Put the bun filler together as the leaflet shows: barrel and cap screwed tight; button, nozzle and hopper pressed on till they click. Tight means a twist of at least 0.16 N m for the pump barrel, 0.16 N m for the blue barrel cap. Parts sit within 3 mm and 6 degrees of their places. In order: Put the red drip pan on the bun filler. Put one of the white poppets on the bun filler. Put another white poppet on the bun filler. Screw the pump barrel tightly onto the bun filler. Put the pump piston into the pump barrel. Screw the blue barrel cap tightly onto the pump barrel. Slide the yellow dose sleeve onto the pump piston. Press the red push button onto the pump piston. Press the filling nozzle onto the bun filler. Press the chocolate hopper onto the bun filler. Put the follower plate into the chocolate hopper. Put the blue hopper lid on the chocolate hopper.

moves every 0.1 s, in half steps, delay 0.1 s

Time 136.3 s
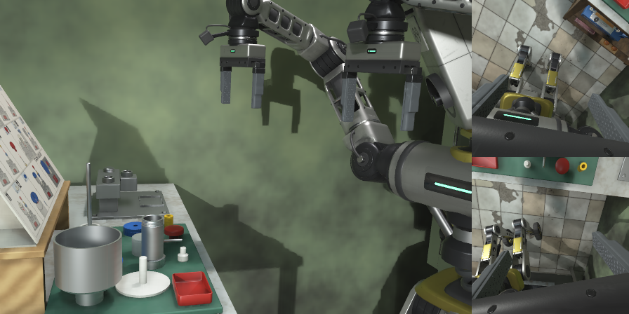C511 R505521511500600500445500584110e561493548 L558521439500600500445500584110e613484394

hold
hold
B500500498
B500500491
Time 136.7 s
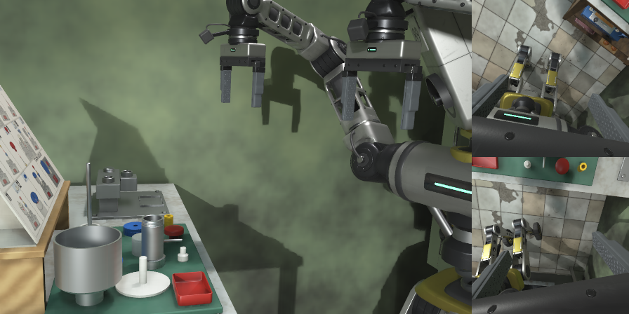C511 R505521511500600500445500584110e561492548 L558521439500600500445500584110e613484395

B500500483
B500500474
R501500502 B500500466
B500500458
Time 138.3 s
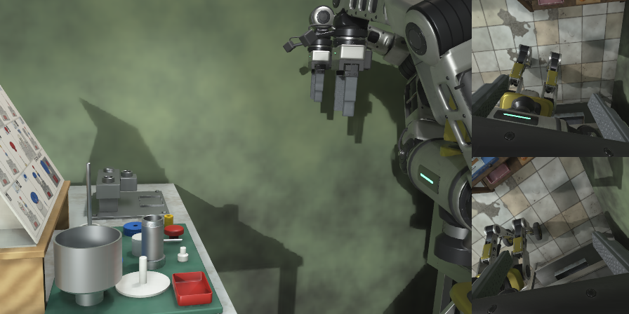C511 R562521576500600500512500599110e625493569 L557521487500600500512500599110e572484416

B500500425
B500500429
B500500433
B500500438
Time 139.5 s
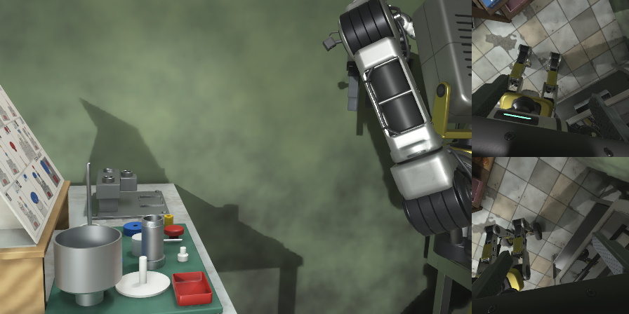C511 R619521592500600500555500583110e674493555 L574521514500600500555500583110e555484447

B512500500
B524500500
B536500500
B546500500
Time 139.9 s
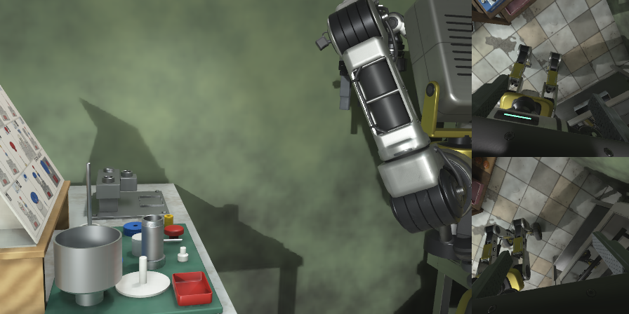C511 R615521594500600500555500583110e670493558 L570521517500600501555499583110e550484450

B554500499
B560500499
B563500499
B563500499
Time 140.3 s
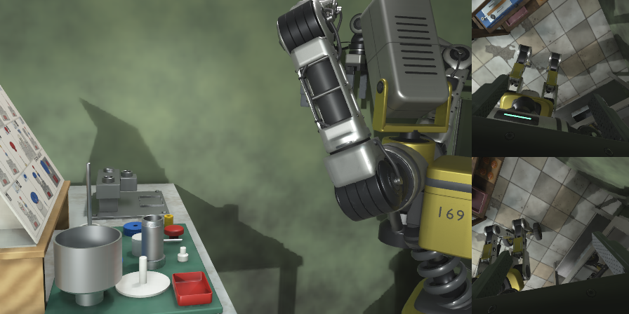C511 R592521609500600500555500583110e651493571 L548521532500600500555499583110e531484462

B560500499
B554500500
B547500500
B538500500
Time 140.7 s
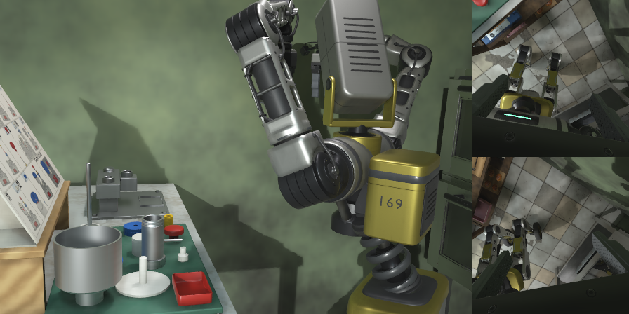C511 R571521624500600500555500583110e629493585 L526521546500600500556499583110e509484477

B527500499
B515500500
B504500502
B499500509
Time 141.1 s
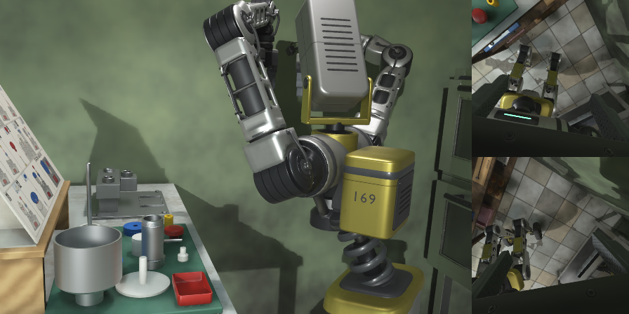C511 R562521630500600500556500583110e618493593 L517521552501600500556500583110e498484485

B499500519
B500500530
R496500501 B501500539
B501500548
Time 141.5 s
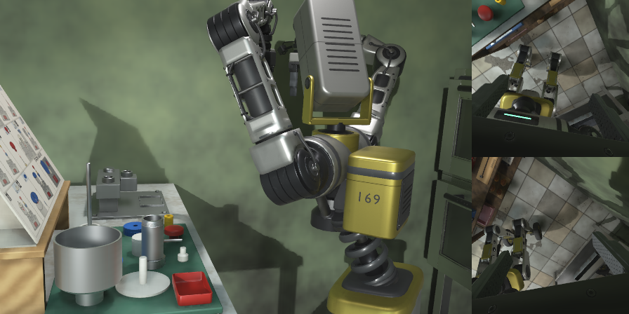C511 R554521629500600500550500587110e614493595 L515521548500600500550500587110e499484481

R499500498 B501500556
L499500498 B500500564
B500500569
B500500573
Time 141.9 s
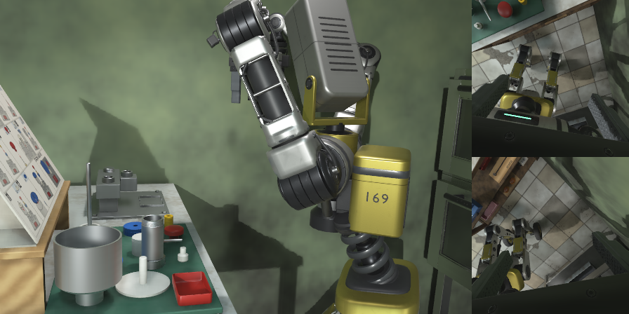C511 R531521624500600500533500594110e597492602 L507521538500600500533500594110e504484470

B500500576
R497500500 B500500578
B500500578
B500500576
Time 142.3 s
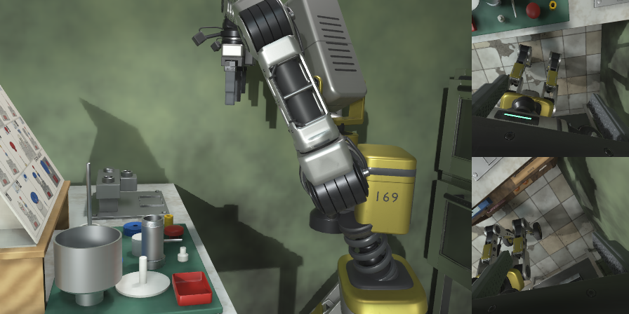C511 R503521612500600500510500599110e573492606 L500521523500600501510499599110e513484456

B500500573
L500500500 B500500568
R501500502 B500500562
B500500556
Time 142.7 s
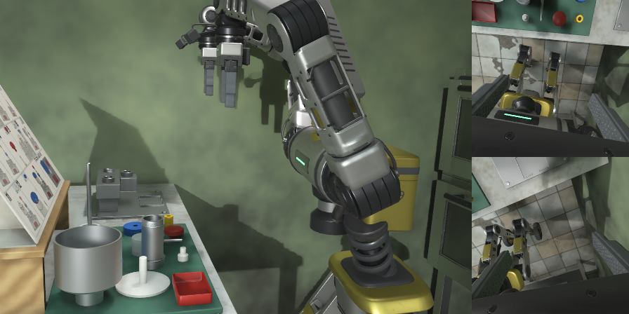C511 R481521595500600500488500599110e550492605 L497521508500600501488499599110e525484445

B500500548
B500500539
R501500502 B500500529
B500500519
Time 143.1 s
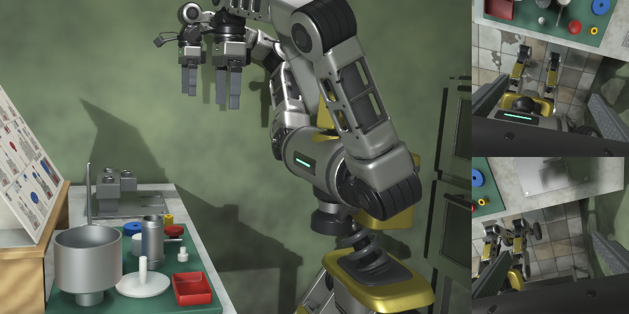C511 R469521583500600500474500597110e535492601 L497521498500600501475499597110e534484439

L500500503 B500500509
R501500502
hold
hold
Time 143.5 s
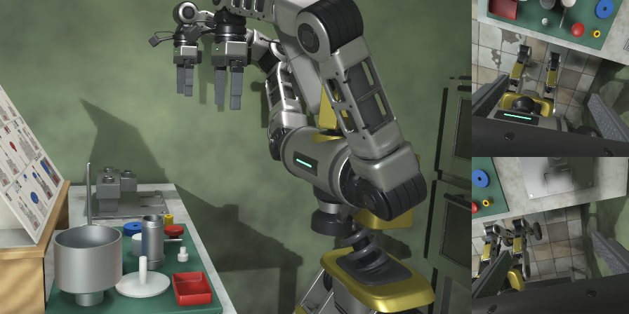C511 R467521581500600500472500596110e531492600 L497521497500600501472499596110e536484438

hold
L500504490
L501508474503498500500
L502516452503494500500
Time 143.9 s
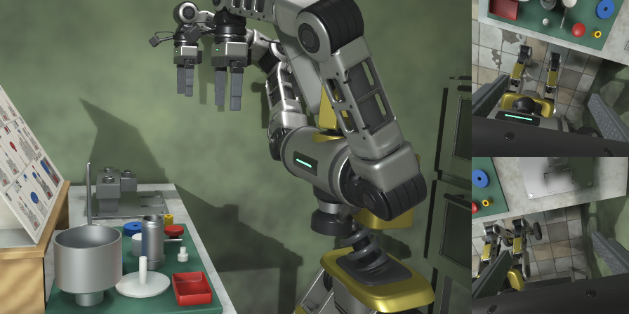C511 R467521581500600500472500596110e531493600 L498522495500600501472499596110e536484437

L503522432504494502500
L503526414506492501500e526512415
L503530404506492501500e532518411
L504530402506492501500e534526410
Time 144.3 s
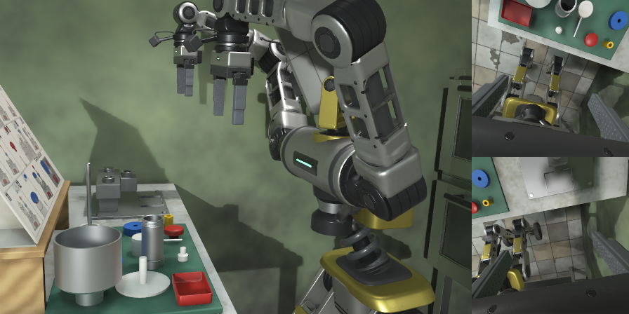C511 R467521581500600500472500596110e531493600 L498527479499600504467495594110e540485422

L504532402507490500500e534534414
L504532402507490500500e537540417
L504530402506492501500e539544423
L504530402506492501500e541546429
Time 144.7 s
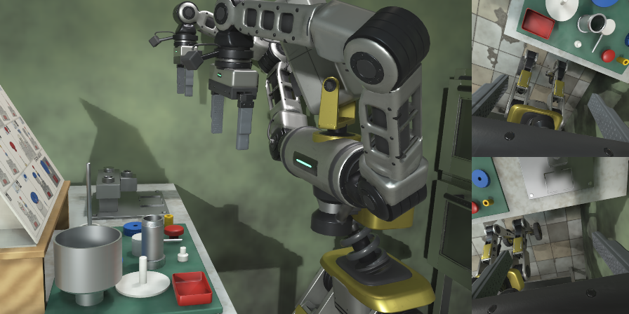C511 R467521581500600500472500596110e531493600 L499534457497599510460490591110e548493403

L504532402506490501500e540550435
L504532402506490501500e540554442
L504532402504492499500e540556449
L504532402504492499500e539556455
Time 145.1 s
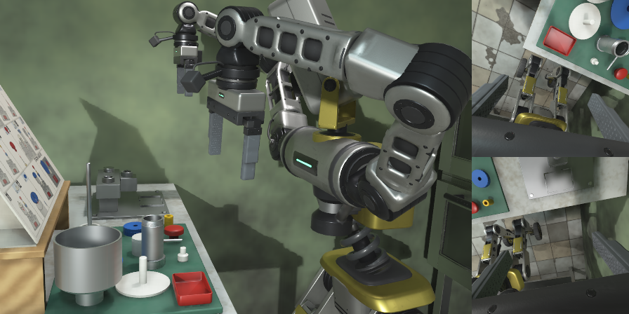C511 R467521581500600500472500596110e531493600 L500541435496599515454485588110e558504388

L504530402506490501500e538556461
L504530402506490501500e537554466
L504532402507492500500e532552472
L504532402506492498500
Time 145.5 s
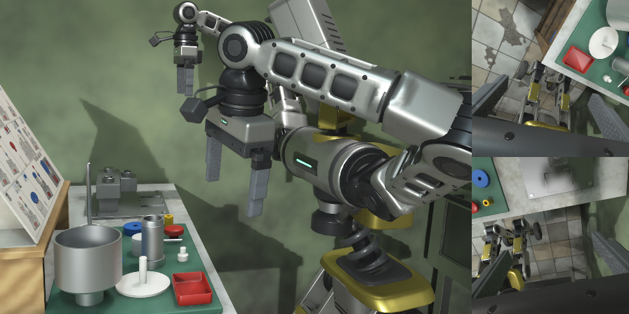C511 R467521581500600500472500596110e531493600 L501548413494598519449480584110e566517379

L502530403504490499500
L501528411504492499500
L503524424504494499500
L502516447503494500500
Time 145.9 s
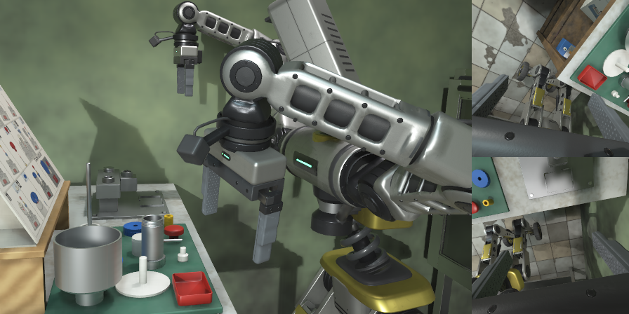C511 R467521581500600500472500596110e531493600 L501555393494597524444477579110e572527375

L501510467
L500504486
hold
hold
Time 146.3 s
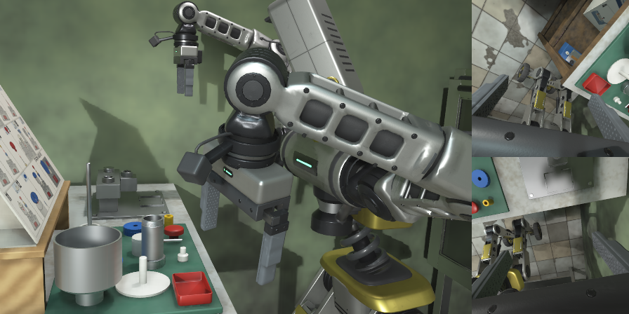C511 R467521581500600500472500596110e531493600 L502557387493597525442476578110e573530374

hold
hold
L498498501
hold
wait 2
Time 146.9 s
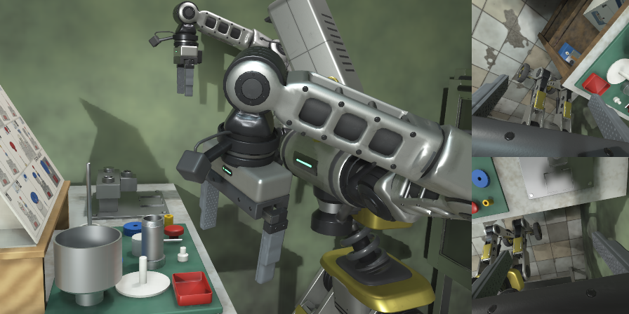C511 R467521581500600500472500596110e531493600 L502556387493597525442476578110e573530374

R500496500 L500498500e501492502
R500488500e500488500 L500488500e501482502
R500476500e500474500 L500474500e501472502
R500464500e500464500 L500462500e500464500
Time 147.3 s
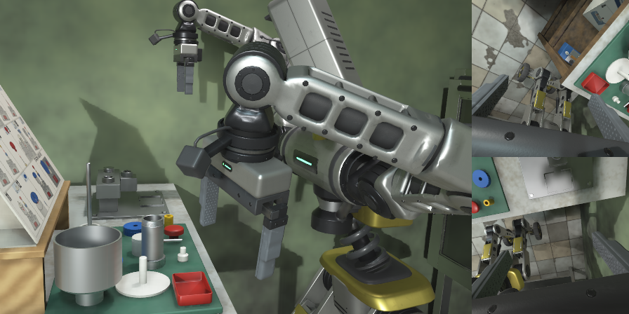C511 R467519581500600500472500596110e531491600 L502554387493597525442476578110e573528374

R500454500e499458498 L500454500e498458501
R500450500e498456497 L500452500e498456501
R500452500e499458498 L500452500e498456501
R500458500e500458500 L500456500e500458500
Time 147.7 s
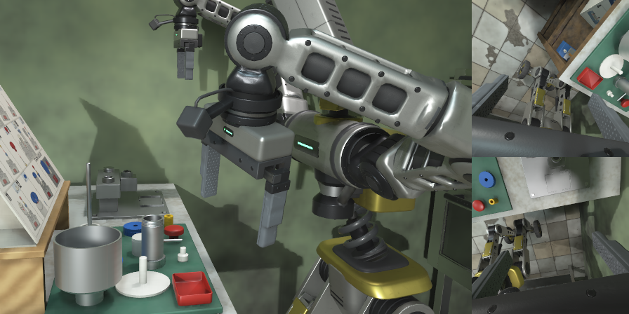C511 R467508581500600500472500596110e531483599 L502544387493597525442476578110e572519374

R500462500e500458500 L500460500e502460499
R500460500e500460500 L500462500e502460499
R500460500e500460500 L500462500e500460500
R500462500e500460500 L500460500e500460500
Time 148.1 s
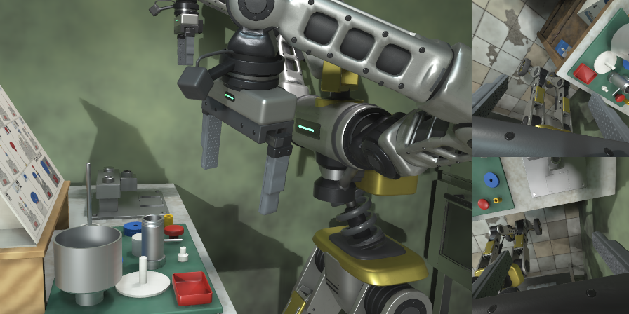C511 R467499581500600500472500596110e531473599 L502535387493597525442476578110e572510374

R500460500e500460500 L500460500e500460500
R500458500e500460500 L500460500e500460500
R500460500e500460500 L500460500e500460500
R500462500e500460500 L500460500e500460500
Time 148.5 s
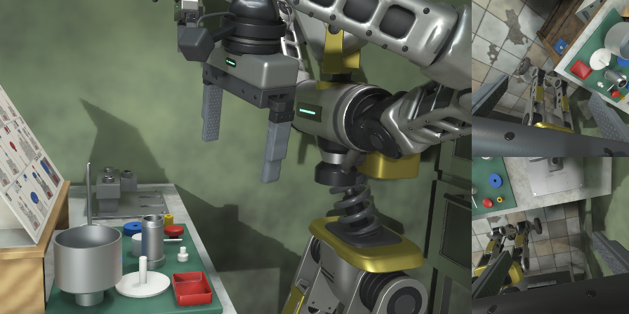C511 R467490581500600500472500596110e531464599 L502526387493597525442476578110e572501374

R500466500e501462502 L500466500e502462499
R500474500e502466506 L500476500e503466498
R500488500e502480506 L500488500
L500496500
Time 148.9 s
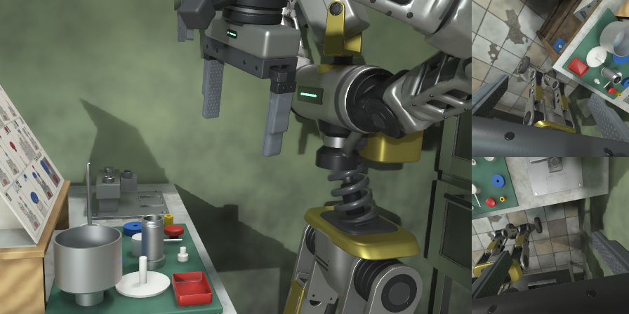C511 R467484581500600500472500596110e531456600 L502519387493597525442476578110e573492374

hold
hold
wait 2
R501498502
R502500503498502501500
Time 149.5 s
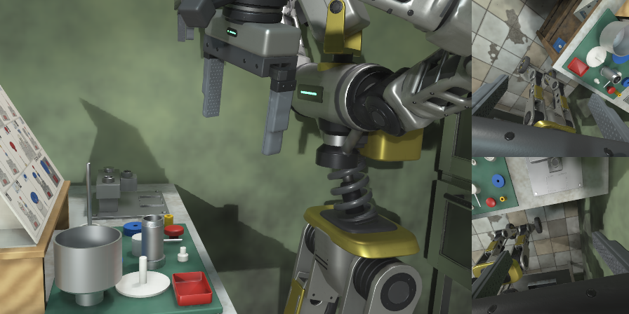C511 R467484581500600500472500596110e531455600 L502519387493597525442476578110e573492374

R504500509497506502500
R506502515495510503500e507516517
R508504519492512503500e509524526
R511506522491514504500e512528531
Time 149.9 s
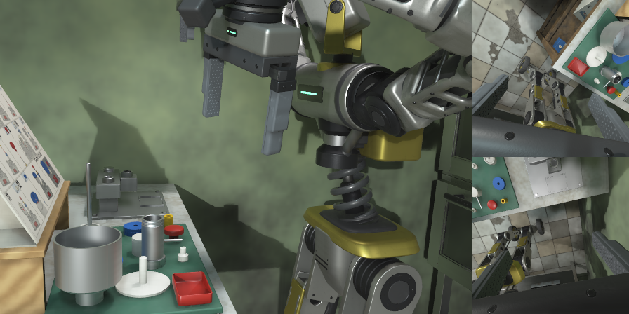C511 R468484582498600498476502597110e533457602 L502519387493597525442476578110e573492374

R510510525489518505500e516534536
R511512526486520505500e513542540
R511514526485522506500e512550541
R509518523483522504500e510558542
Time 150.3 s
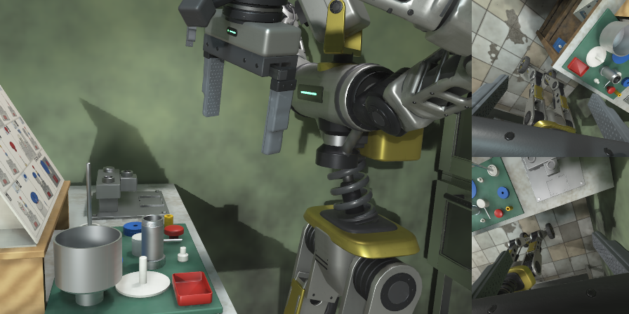C511 R470486588494599489489510599110e536465610 L502519387493597525442476578110e573492374

R507522517482522506500e503564542
R502524513479524505500e499570540
R499524508479524505500e488574535
R494522499478522503500e478578531
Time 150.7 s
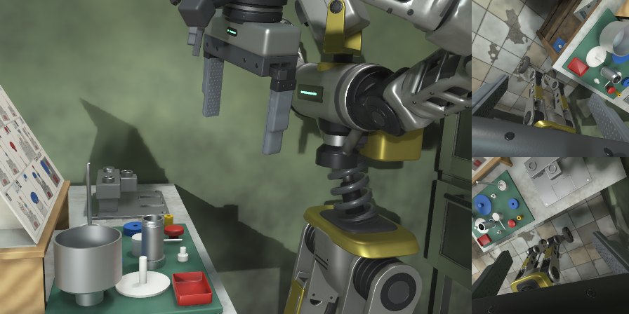C511 R472491592486596477506524597110e537479619 L502519387493597525442476578110e573492374

R488524487478518503500e466578524
R477532467477512502500e453580516
R465550434475500493500e436578506
R462578392474480484500e423568496
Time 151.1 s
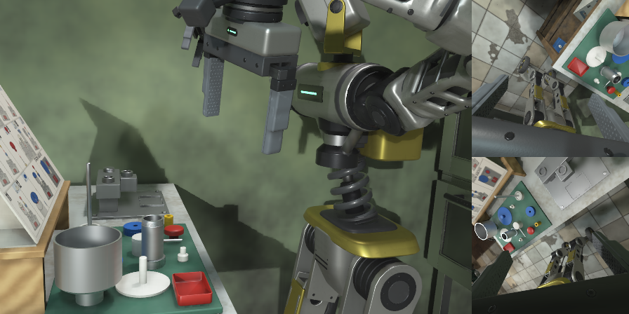C511 R469496589480591463518541589110e529497625 L502519387493597525442476578110e573492374

R471602356474464474500
R493606343474458470500e414566476
R511594347477460472500e425554470
R516570364487470478500e422542460
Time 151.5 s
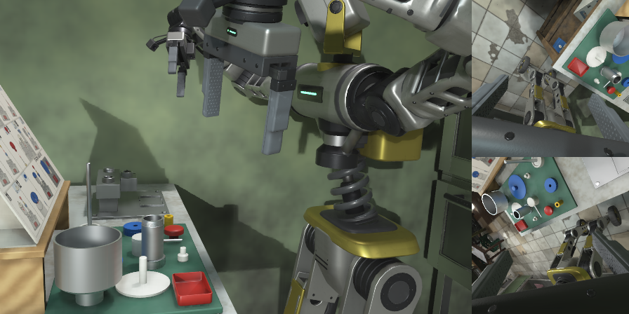C511 R463517560506583444507556583110e511513621 L501519387493597525442476578110e573491374

R510548383496478483500e422532452
R503534394506484491500e422514445
R502524403513486498500e425498440
R507518409518486502500e427484432
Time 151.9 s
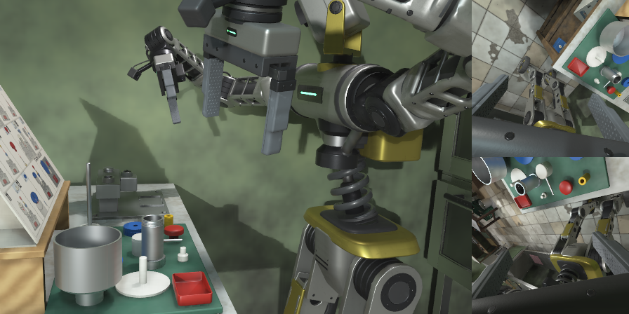C511 R466529533527579445500558582110e493519611 L501519387493597525442476578110e573492374

R510518414522488507500e434470432
R511518423524490510500e444462435
R513514432525490511500e452456433 Le498500501
R513514442526492516500e461452435 L500498500
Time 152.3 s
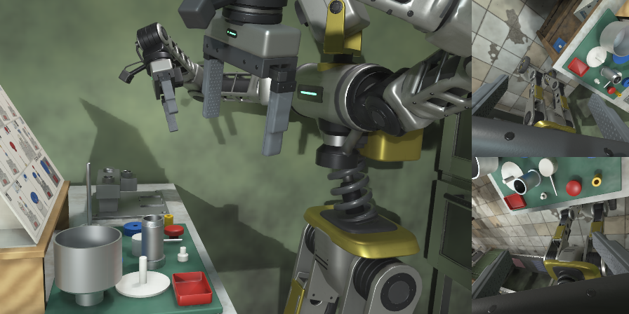C511 R468533514529588462490543590110e479514595 L502520387493597525442476578110e573492374

R511516453526494519500e472448444
R507514461523494518500e479450446
R504512470521496519500e486452449
R501510477520498518500e490458455
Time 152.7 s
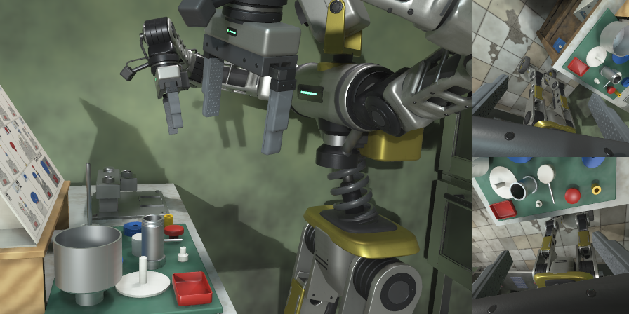C511 R470536502519596481480523595110e472503581 L502519387493597525442476578110e573491374

R500508483517500517500e495460462
R498506487514500517500e499462471
R497506492512500513500e500470473
R498504494509500509500e500478480
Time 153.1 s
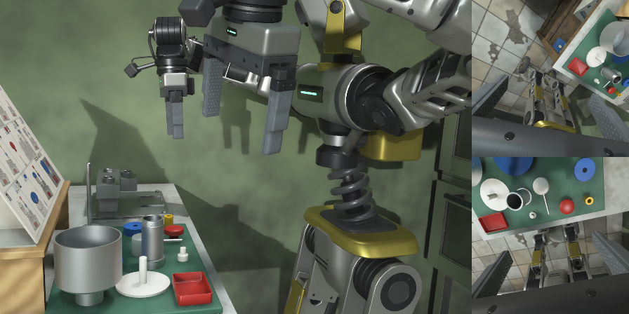C511 R470538498505600495477506597110e470493573 L502519387493597525442476578110e573491374

R498502497505500507500
R499500498502500503500
R500500500501500502500
hold
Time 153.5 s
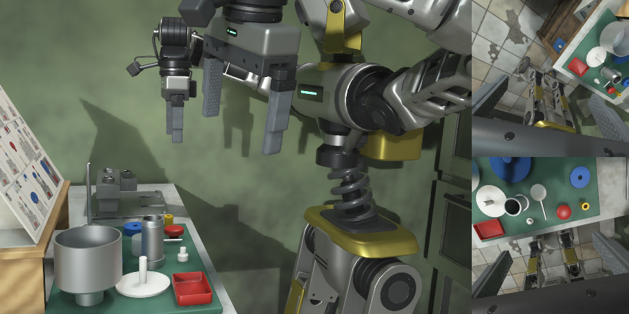C511 R470539498500600500477500597110e470490569 L502519387493597525442476578110e573491374

hold
R500488500
R500478497
R502480489
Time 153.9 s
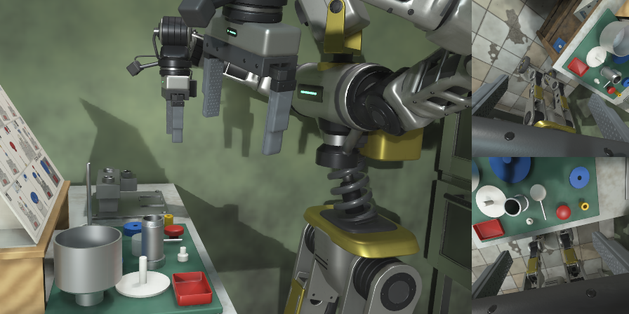C511 R470538498500600500477500597110e470490569 L502519387493597525442476578110e573491374

R507490478
R512512462
R518536446
R520556434
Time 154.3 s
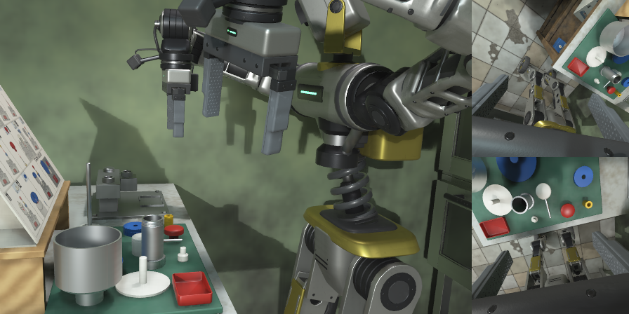C511 R471536493500600500478500597110e470489564 L502519387493597525442476578110e573491374

R521566429e491518428
R522572428
R522572431
R520572432
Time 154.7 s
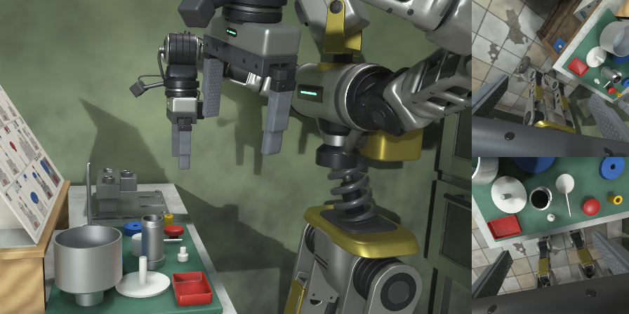C511 R476550477500600500477500597110e468493549 L502519387493597525442476578110e573491374

R522572431500498500497
R522574431
R520576432498500501500
R518578436e518542433
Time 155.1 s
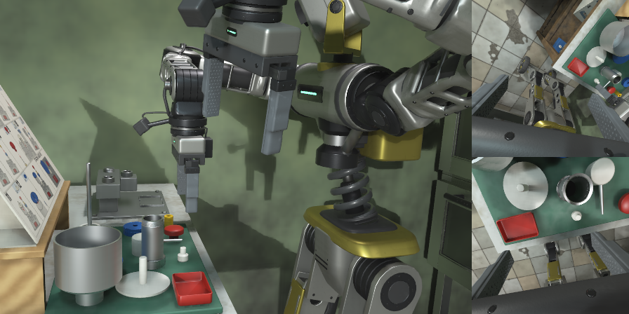C511 R481567462500600501477499597107e469502532 L502519387493597525442476578110e573491374

R519578440e524542437
R514572448e522542445
R511564460
R505548477
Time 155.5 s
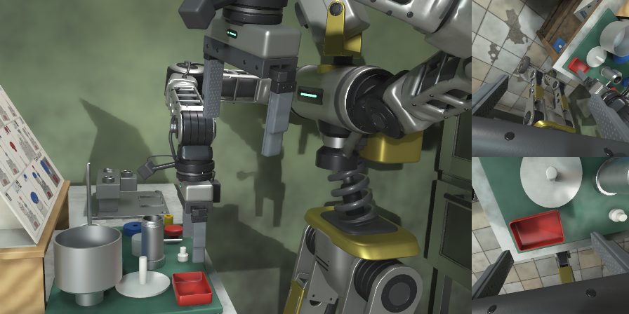C511 R485584449500600501477499597107e474512518 L502519387493597525442476578110e573492374

R503534490
R500514497
hold
hold
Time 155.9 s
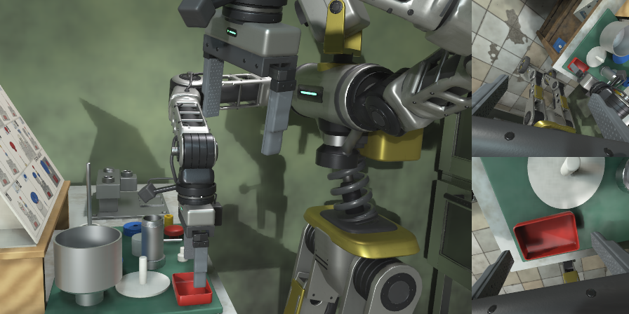C511 R486591446500600500477500597107e476517514 L502519387493597525442476578110e573491374

hold
R499506498
R498514497500498500500
R497526495
R498534497500498500500
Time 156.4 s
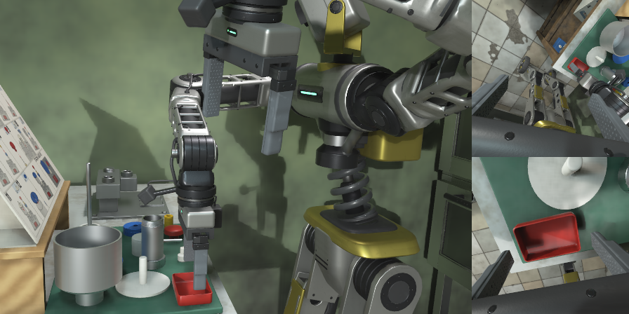C511 R485592445500600500476500597107e476518514 L502519387493597525442476578110e573491374

R499530498
R500520500
hold
hold
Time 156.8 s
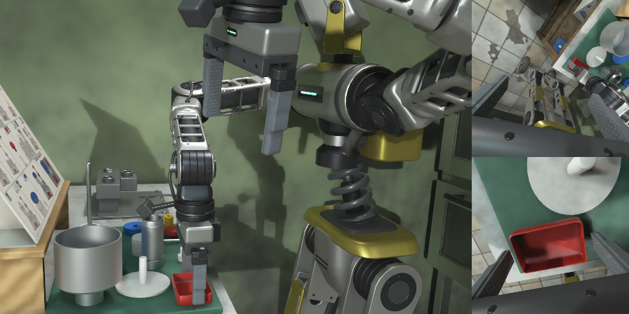C511 R485599445500600500476500597107e477522513 L502519387493597525442476578110e573491374

R499500498500500500471
hold
hold
hold
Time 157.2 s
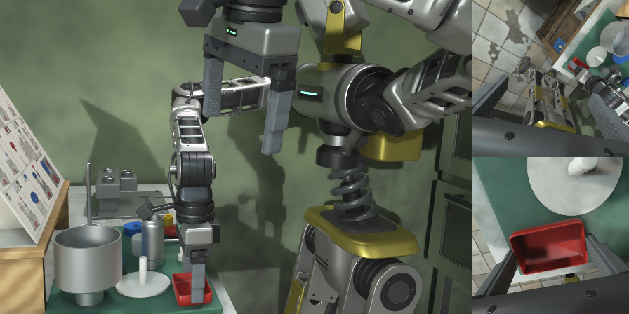C511 R485599445500600500476500597089e477522513 L502519387493597525442476578110e573491374

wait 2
R500488500
R501470502
R499444506e489462513
R497424512e485448520
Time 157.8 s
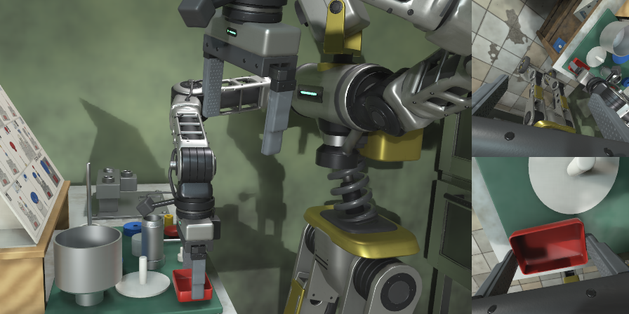C511 R485596445500600500476500597089e477520513 L502519387493597525442476578110e573491374

R491412529e480446537
R486410549e474446553
R480422568e472446571
R476438583
